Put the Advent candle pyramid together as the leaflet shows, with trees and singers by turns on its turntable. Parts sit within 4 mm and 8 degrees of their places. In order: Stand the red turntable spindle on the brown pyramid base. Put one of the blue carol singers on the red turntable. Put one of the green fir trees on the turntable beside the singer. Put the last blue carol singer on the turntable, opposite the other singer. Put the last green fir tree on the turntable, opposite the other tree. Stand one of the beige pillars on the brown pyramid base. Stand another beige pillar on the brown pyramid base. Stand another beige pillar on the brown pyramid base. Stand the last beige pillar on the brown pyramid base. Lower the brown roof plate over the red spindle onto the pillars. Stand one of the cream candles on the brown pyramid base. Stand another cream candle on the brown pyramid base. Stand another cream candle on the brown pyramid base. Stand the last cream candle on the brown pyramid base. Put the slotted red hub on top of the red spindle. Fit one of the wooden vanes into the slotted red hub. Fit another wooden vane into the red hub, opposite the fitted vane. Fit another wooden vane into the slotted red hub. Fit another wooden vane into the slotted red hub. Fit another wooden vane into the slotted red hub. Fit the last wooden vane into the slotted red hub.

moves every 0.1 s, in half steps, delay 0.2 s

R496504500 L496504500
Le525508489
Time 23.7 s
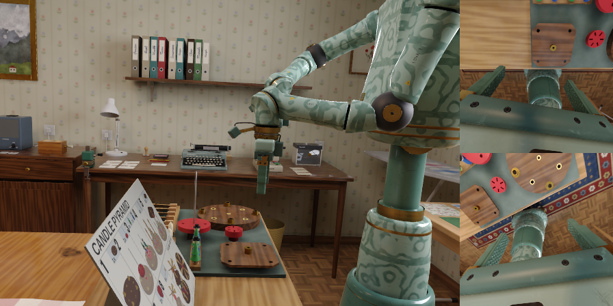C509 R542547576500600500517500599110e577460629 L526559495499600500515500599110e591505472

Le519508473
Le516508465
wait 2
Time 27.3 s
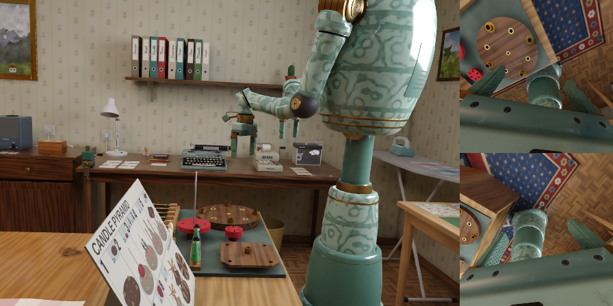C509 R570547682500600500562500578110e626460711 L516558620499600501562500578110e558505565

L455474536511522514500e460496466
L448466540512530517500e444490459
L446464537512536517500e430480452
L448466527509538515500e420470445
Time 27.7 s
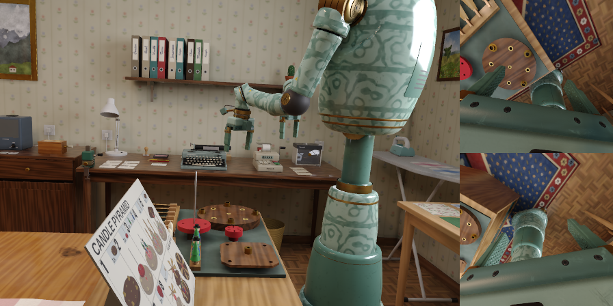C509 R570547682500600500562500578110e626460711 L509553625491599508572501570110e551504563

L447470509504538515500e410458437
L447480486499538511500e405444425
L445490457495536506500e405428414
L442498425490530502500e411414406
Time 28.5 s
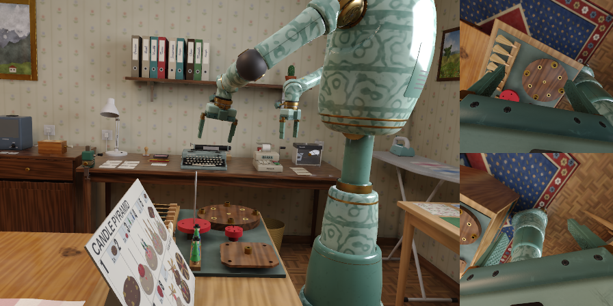C509 R570547682500600500562500578110e626460711 L485543607483598510595513529110e510473537

L462498339489484486500e491402390
L474494347491478485500e507410395
L486492359496474485500e519422401
L494494378499474488500e525430412
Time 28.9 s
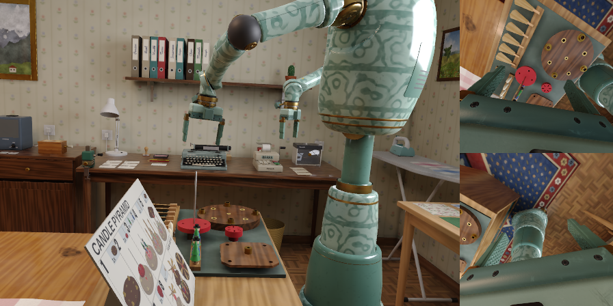C509 R570547682500600500562500578110e626460711 L477542573491600500592508538110e506455518

R497504503 L501496402500476491500e528442425
L504498425500480491500
L503500451501486494500
L499502473
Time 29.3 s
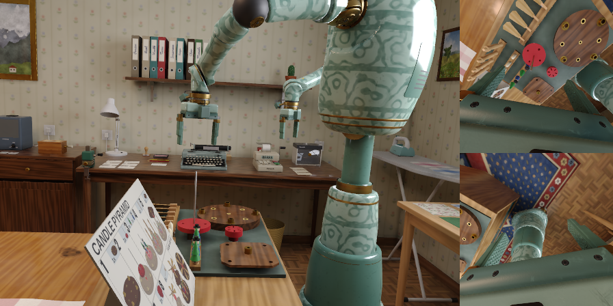C509 R570547682500600500562500578110e626460711 L477540551499600500585501553110e509445507

hold
hold
hold
hold
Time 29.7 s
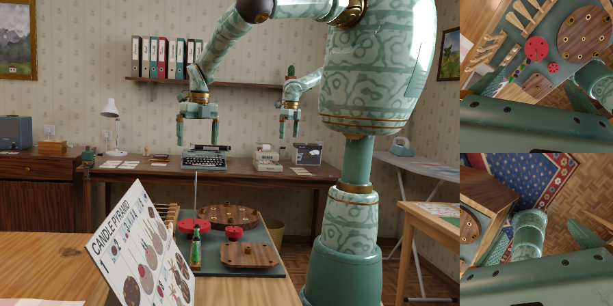C509 R570547682500600500562500578110e626460711 L478540548500600500583500556110e510444504

hold
L492506503
hold
hold
hold
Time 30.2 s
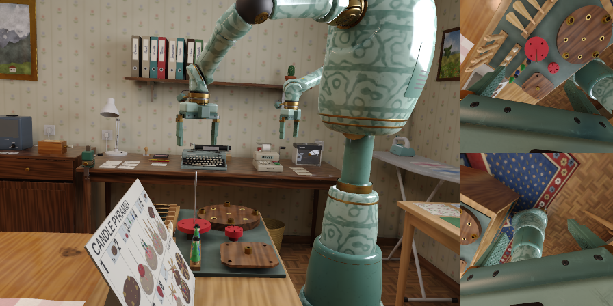C509 R570547682500600500562500578110e626460711 L477540548500600500583500556110e510444505

hold
R497506503
R497510503e512498508 Le513490477
R497514503e511498509
R497518503e511504509 Le518498471
R497522503e512508508 Le519500469
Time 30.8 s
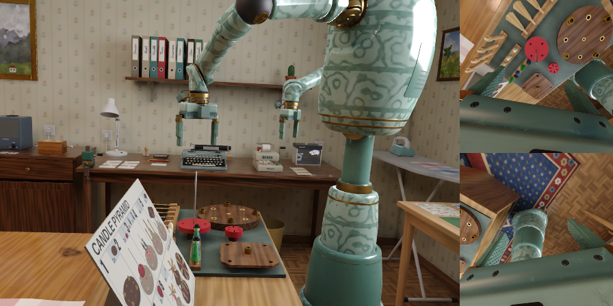C509 R570548682500600500562500578110e626461712 L477540548499600500583500556110e510444505

R499526502e512512508 Le519502469
R497528503e512514508 L496502500e520504467
R497532503e509518509 Le522508466
R496536505e509522509 Le522512466
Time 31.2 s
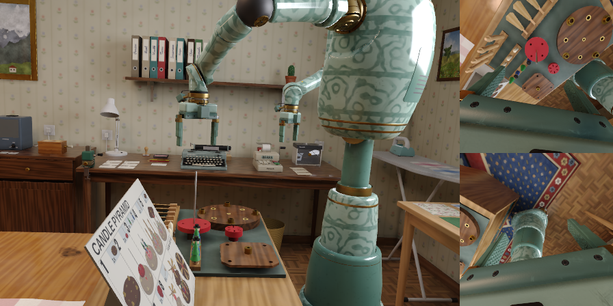C509 R570552682500600500562500578110e625464712 L477540548499600500583500556110e511447503

R497538503e512526508 Le525514465
R497540503e512528508 Le525516465
R497544503e509530509 Le525518465
R497546503e509532509 Le527522466
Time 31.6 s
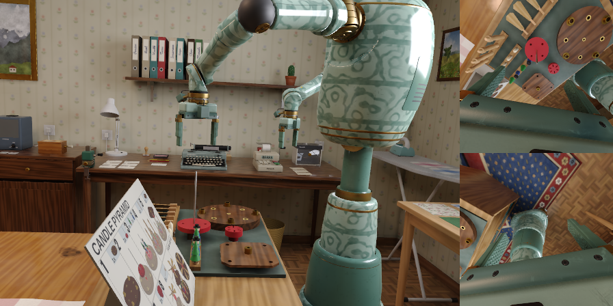C509 R570559682500600500562500578110e625471712 L477540548499600500583500556110e512452500

R498548504e509534509 L497502503e527524466
R498546504e511534509 Le526524468
R498550504e509536509 Le528528467
R497550503e509536509 Le528530469
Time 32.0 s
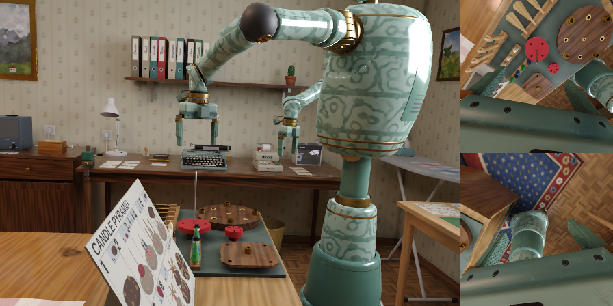C509 R570568682500600500562500578110e624479713 L477540548499600500583500556110e514458498

R497550503e507538508 Le527530471
R497550503e509536509 L495504502e527530471
R497550503e509536509 Le526532472
R497548503e509536509 Le526532472
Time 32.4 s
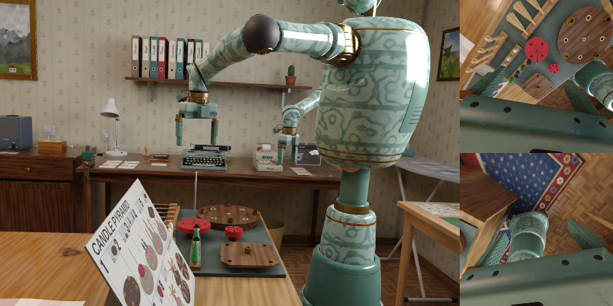C509 R570578682500600500562500578110e623488713 L477540548499600500583500556110e516466495

R497548503e509536509 Le526530472
R497546503e508534510 Le525530474
R497544503e508532510 Le524532476
R498542504e508532512 Le524532476
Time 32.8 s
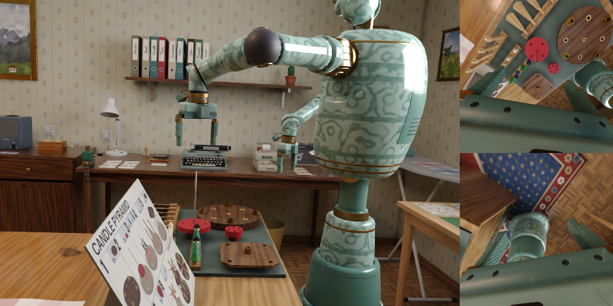C509 R570588682500600500562500578110e622497714 L477540548499600500583500556110e517474494

R498538504e508528510 Le523530478
R498536504e508526510 Le523526480
R497532501e507522510 Le523522480
R497530501e507518508 L497506501e522520481
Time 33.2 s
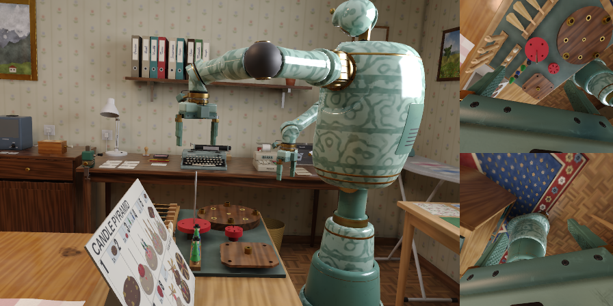C509 R570595683500600500562500578110e622504715 L477540548499600500583500556110e517481493

R497526503e507514508 Le520516481
R497522503e507510508 L497504503e520512481
R497520501e507508508 Le520508481
R497514503e508502506
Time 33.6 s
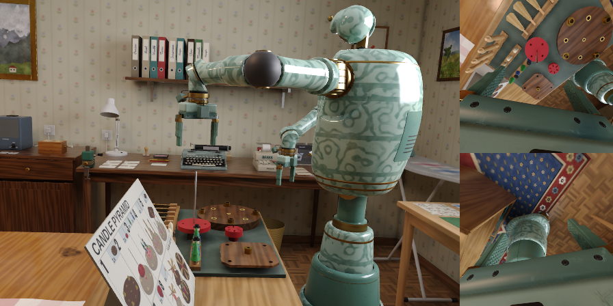C509 R570600683500600500562500578110e621509715 L477540548499600500583500556110e518486493

R497510503e508498506
Re508494506 L497504503500498500500
hold
hold
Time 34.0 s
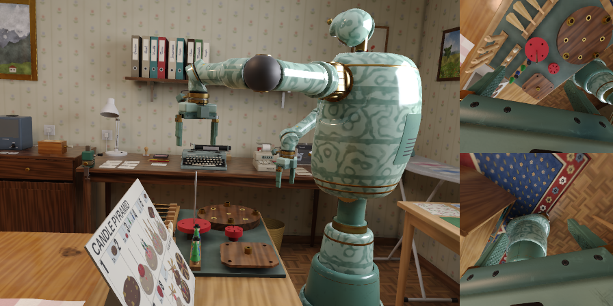C509 R570602682500600500562500578110e621510716 L477540548499600500583500556110e517487493

hold
L499488506501502498500
L505474513501504498500
L513478524500504500500
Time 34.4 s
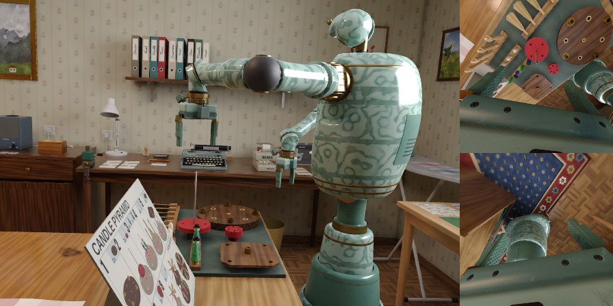C509 R570602682500600500562500578110e621510716 L477540548500600500583500556110e517487493

L519492531498506499500
L517512530498506499500
L513532524500506500460
L504550506500508500460
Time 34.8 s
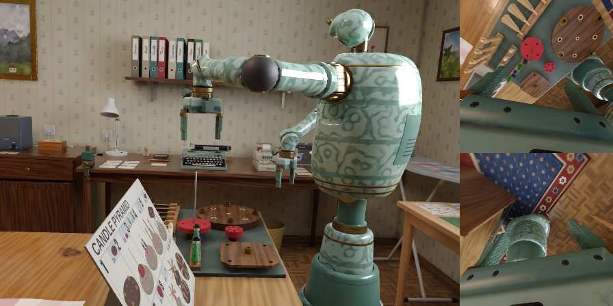C509 R570602682500600500562500578110e621510716 L481537554500600500585500553110e515487495

L492562490501510498460
L479570475503510499460
L472572465502510501460
L476560471500506500487
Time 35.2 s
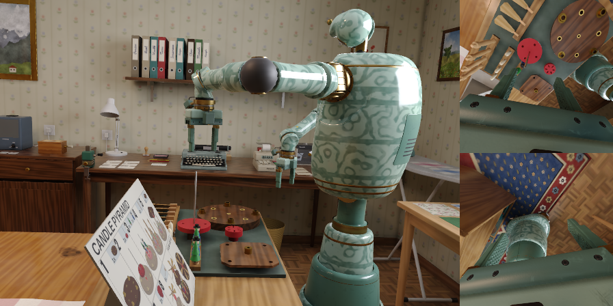C509 R570602682500600500562500578110e621510716 L480549552501600500588499547039e516488494

L485542484500502500500
L492524494
L495510497
hold
